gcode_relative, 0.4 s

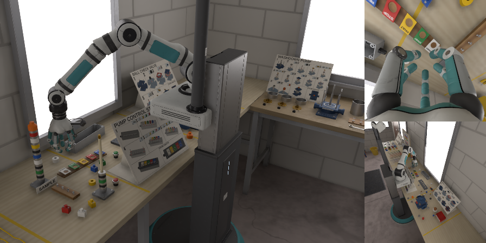R 473 462 911, -1 0 -100, 29 96 -1, 41, tips 0 -28 147, 27 -9 146, 17 23 147, -17 23 147, -27 -9 146. Base. Camera -692 1415 1744, 45 -78 -43, -86 -51 4

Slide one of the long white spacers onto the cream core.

G91 G1 X86.6 Y-13.7 Z-20.3 A0.0 B0.1 C-11.4 S40.8
